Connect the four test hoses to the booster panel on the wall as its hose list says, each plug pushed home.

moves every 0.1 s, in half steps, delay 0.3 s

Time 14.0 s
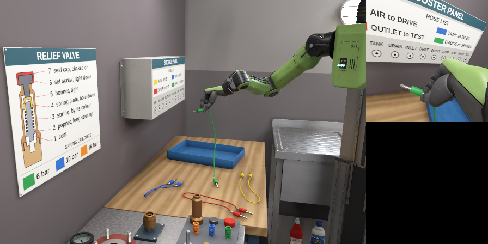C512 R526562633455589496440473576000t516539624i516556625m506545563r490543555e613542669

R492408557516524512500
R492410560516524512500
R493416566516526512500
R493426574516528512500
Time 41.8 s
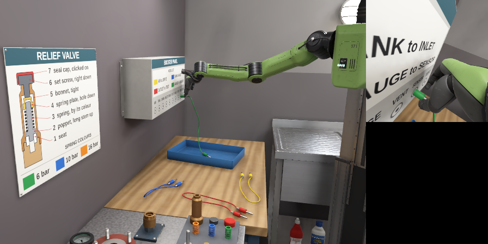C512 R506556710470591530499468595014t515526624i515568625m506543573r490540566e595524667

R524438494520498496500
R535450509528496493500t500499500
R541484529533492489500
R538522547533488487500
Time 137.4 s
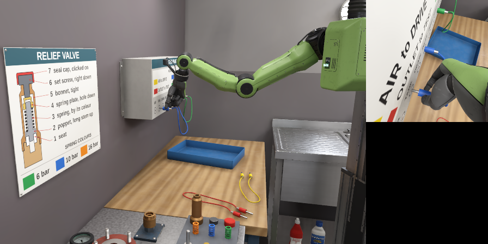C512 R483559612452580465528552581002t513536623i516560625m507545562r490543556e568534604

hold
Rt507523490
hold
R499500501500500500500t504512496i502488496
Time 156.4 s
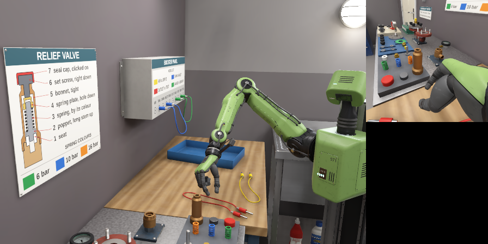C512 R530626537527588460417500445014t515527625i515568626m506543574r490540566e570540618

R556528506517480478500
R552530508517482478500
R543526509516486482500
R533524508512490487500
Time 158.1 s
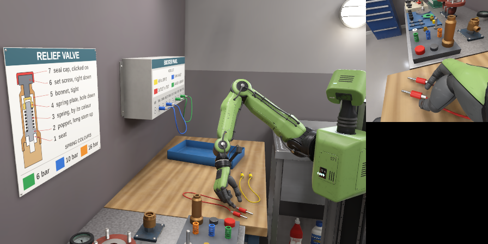C512 R553638540554581476435522427014t515527625i515568626m506543574r490540566e565541613

R504510501489500512500
R503508500493500507500
hold
R501502499499500501500
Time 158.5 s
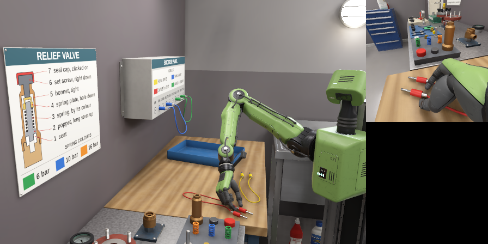C512 R554642539545582464433505426014t515527625i515568626m506543574r490540566e566553626

Rt500499500i500499500
hold
hold
Rt500505500i500494500
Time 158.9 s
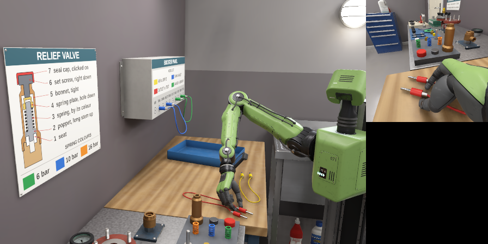C512 R554643539543582462433501426013t515527625i515568626m506543574r490540566e566557629

hold
R500502500t500505500i500494500
Rt500505500i501493500
Rt500505500i501493500
Rt500505500i501492500
Rt499505499i500493499
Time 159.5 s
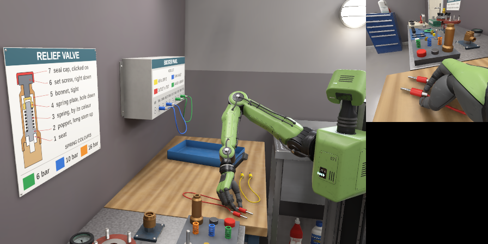C512 R554643539543582462433501426007t515531625i515562626m506543574r490540566e566557629

Rt499502499i500496499
Rt500508498i502492497m500500499r500500499
Rt500513496i502487495m500500497r500500497
Rt501517494i503485494
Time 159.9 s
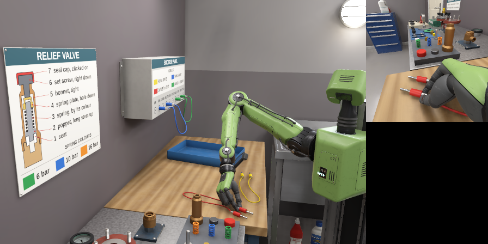C512 R554643539543582462433501426000t516535625i516556627m506544574r490540566e566557629

Ri502486494m500500497r500500497
Ri502485494m500500497r500500497
Rt500511497i501489496m500500497
Rt500512496i502488496m500500497r500501497
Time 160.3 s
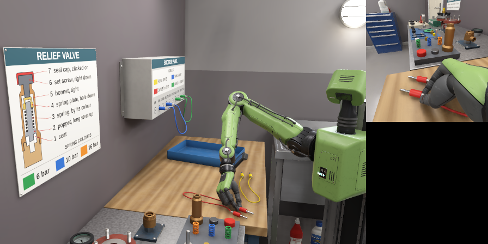C512 R554643540543582462433501426000t516535625i517554626m506544572r490540563e566557629

Rt500511497i502489496m500500497
Rt500513496i502487495m500500497r500501497
Rt501514495i503486494m500500497
Rt501515495i503484494m500500497r500501498
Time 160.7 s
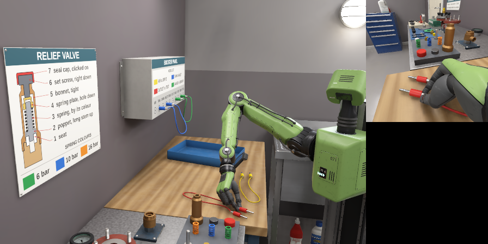C512 R554643539543582462433501426000t516536624i516554626m506544568r490541559e566557629

Rm500501498
Rt501511496i501489496r500501499
Rt501512496i501488495m500501499r500501499
Rt501514495i501486494
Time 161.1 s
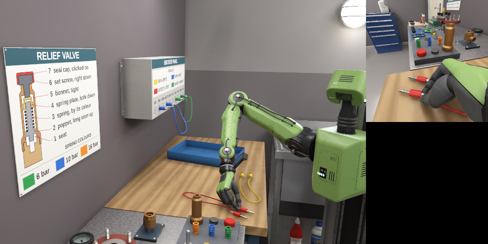C512 R554643539543582462433501426000t516536624i517554626m506544564r490542557e566557629

R501498499503498497500t500508498i500493498
R507492498508498488500i501492498m500500501r500500501
R507484495513498482500
R505474494519498479500m500499502r500499502
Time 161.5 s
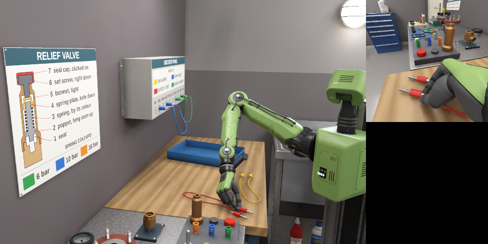C512 R554643539543582463433501426000t516536624i516554626m506545563r490543556e566557629

R494466495520500483500
R480456496521502489500i501492497
R473458495513502498500
R474466496505502507500
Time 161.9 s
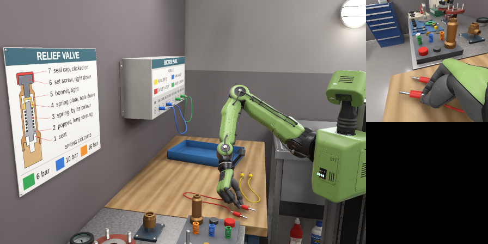C512 R555639539553580472435517426000t515536625i516554626m506544564r490543557e566549621

R481480497498500509500
R490492499498500506500
hold
hold
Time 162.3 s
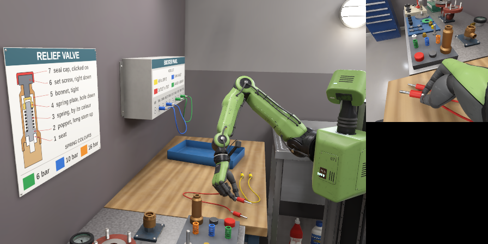C512 R550631538553582477434523428000t515536625i516554626m506544565r490542558e568538612

hold
B500500496
B500500484
Rt502508498 B500500466
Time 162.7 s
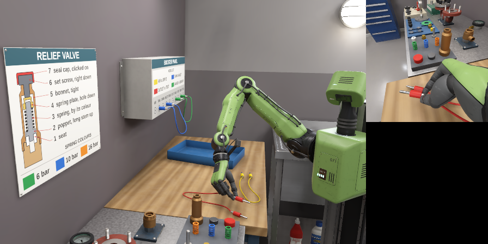C512 R549631538552582476434521428000t515536625i516554626m506544565r490542558e569538613

B500500449
B500500438
B500500431
R500500500 B500500430
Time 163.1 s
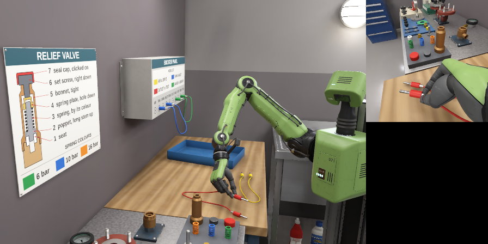C512 R549631545550582473430521432000t516535625i516554626m506544565r490542558e572538617

B500500434
B500500444
B500500457
B500500474
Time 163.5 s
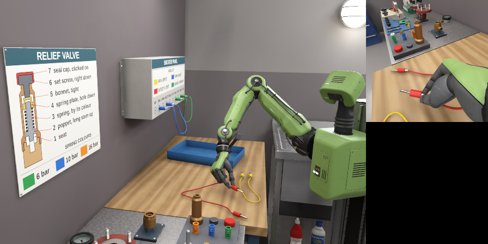C512 R550631567544582464418521447000t516535625i516554626m506544565r490542558e586538633

hold
hold
hold
hold
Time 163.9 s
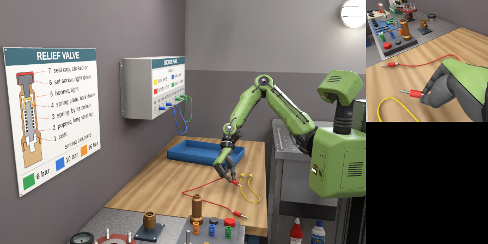C512 R553631579540582459412521457000t516535625i516554626m506544565r490542558e598538642

hold
hold
R500496500
R500490500e500490500
R500482500e500482500
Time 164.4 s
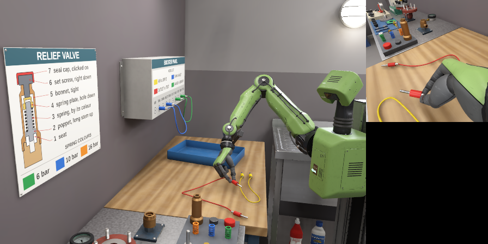C512 R553631579540582459413521456000t516535625i516554626m506544565r490542558e598538642

R500474500e499474501
R501466499e500466500
R500458500e500458500
R500452500e501454499
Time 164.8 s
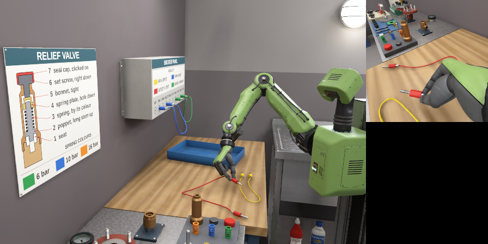C512 R553628579540582459412521456000t516535625i516554626m506544565r490542558e598536642

R500444500e504450498
R500444500e504450498
R501448501e503450500
R501454501e500454500
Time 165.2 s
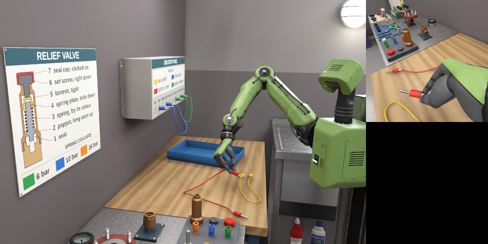C512 R553619579540582459413521456000t516535625i516554626m506544565r490542558e598528642

R501452501e500454500
R501452501e500454500
R501452501e500454500
R501454501e500454500
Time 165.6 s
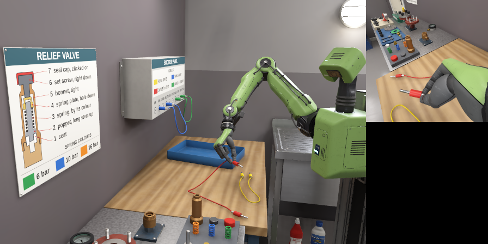C512 R553608579540582459413521456000t516535625i516554626m506544565r490542558e599517641

R501452501e500454500
R501452501e500452500
R501450501e501452499
R501450501e501452499
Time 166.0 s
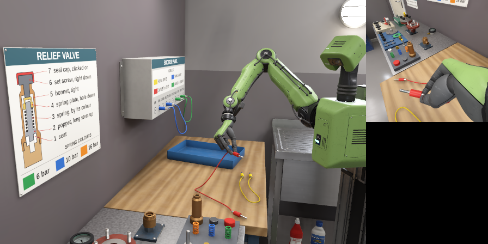C512 R553599579540582459413521456000t516535625i516554626m506544565r490542558e599508641

R500450500e501452499
R500452500e500454500
R501452501e500454500
R501454501e500454500
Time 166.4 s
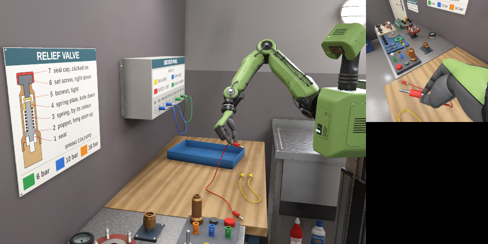C512 R553588579540582459413521456000t516535625i516554626m506544565r490542558e599497641

R501450501e500452500
R501452501e500452500
R501450501e500452500
R501452501e500454500
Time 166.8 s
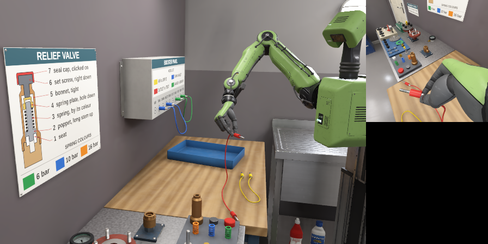C512 R553578579540582459413521456000t516535625i516554626m506544565r490542558e599488641

R500452500e500454500
R501454501e500454500
R503452500e500454500
R501450501e501452499
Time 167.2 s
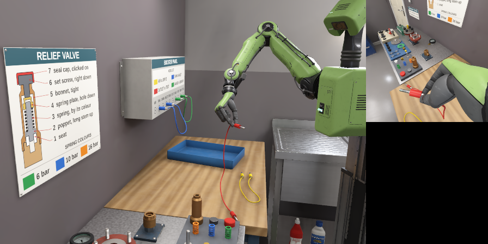C512 R553568579540582459413521456000t516535625i516554626m506544565r490542558e599477641

R500452500e500454500
R500460500e496458502
R501470501t501509497i501493498e496466502
R501478501e499476501
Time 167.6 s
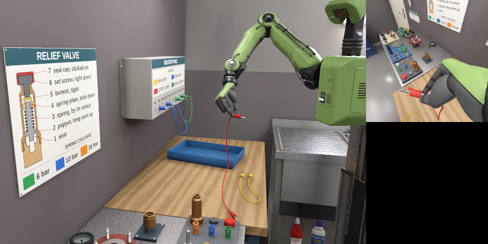C512 R553558579540582459413521456000t516535625i516554626m506544565r490542558e599468641

R500486500
hold
hold
hold
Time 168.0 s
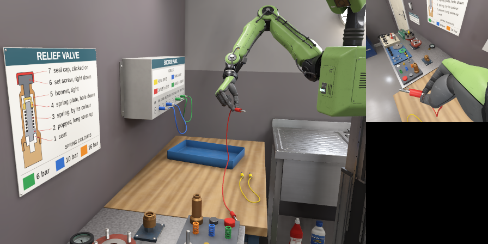C512 R553553579540582459412521456000t516537624i516555626m506544565r490542558e598460642

hold
hold
R499498499
R489502501499506507500
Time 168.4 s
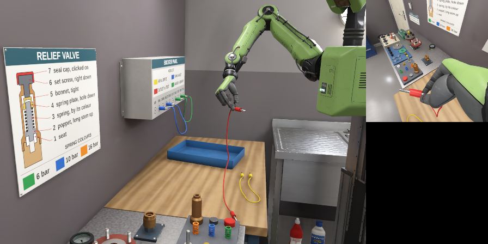C512 R553552579540582459412521456000t516537624i516556626m506544565r490542558e598460642

R477506501500514516500
R469510505501520523500
R464512508502524525500
R463512512502526528500
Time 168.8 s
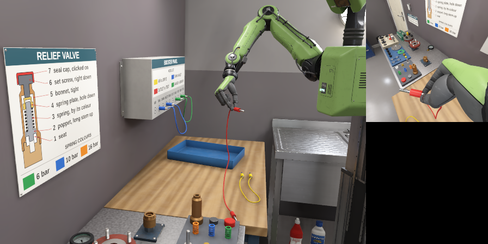C512 R551553579536583458411518459000t516537624i516556626m506544565r490542558e598460642

R465510515502526528500
R469506520502528528500
R472506526503528527500
R476504530504528525500
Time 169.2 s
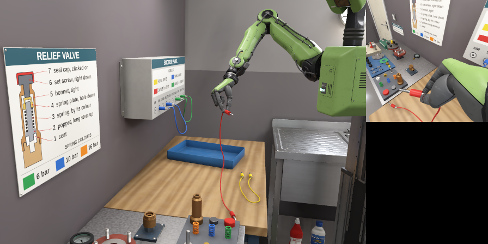C512 R543556581513588455403501475000t516537624i516556626m506544565r490542558e599464646

R478500534506530527500t501507498i502491497
R480498538507530525500
R483496544506530524500
R485494548507532522500
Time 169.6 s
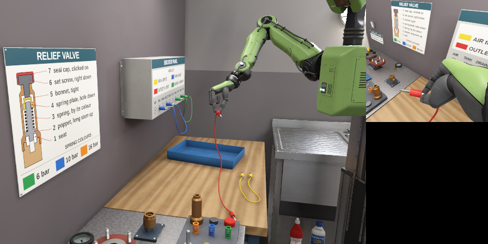C512 R536557586487589457402483494000t516537624i516555626m506544565r490542558e601470652

R489492552507532519500
R489490555507532519500
R490488560508534518500
R491488564508534518500
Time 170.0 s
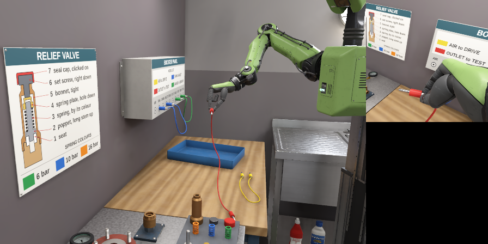C512 R532556596464587467407467515000t516536624i517555626m506544565r490542558e604478658

R493488566508534515500i501491497
R494486570507536514500i501492497
R493486574507536514500
R493486577507536514500t501509498i501490497
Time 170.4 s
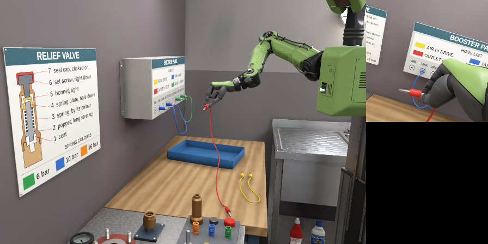C512 R529553609447582481418454533000t516536624i517555626m506544565r490542558e608487663

R494486580506536511500t501507498i501492498r500500499
R495490581506538511500i501492497
R497492582505538510500r500500501
R497494585505538510500t501509497i501491497r500500501
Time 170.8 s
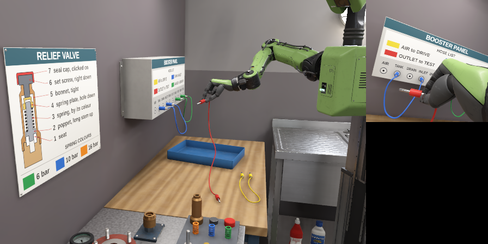C512 R528551625436577500433445550000t516536625i516555626m506544565r490542558e613495667

R500498591502538510500t501508498i501492498
R502500595502538510500
R505504597501538508500i501492497
R506506599502538507500
